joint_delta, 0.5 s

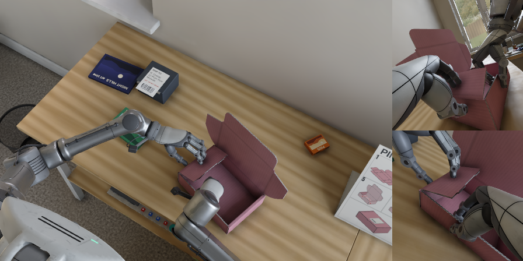R joints 29 30 -66 120 8 -86 88, 496 -29 48, -8 22 -97, 99 -7 -10, 0, tips 17 39 134, 24 53 134, 7 51 132, -11 48 129. L joints 24 34 -30 98 100 -48 -46, 575 52 87, -3 -63 -77, -36 73 -58, 47, tips 13 -19 134, 24 -83 136, 7 -82 135, -12 -84 131. Torso joints 754. Base. Camera 57 -236 1323, 44 24 -87, 52 -86 3

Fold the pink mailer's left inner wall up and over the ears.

R498498494488499510498501t506544477i495479489m499493496r500501500 L626478448400519307315503t500502500i502499500m500498501r500500500 T499 B500500500
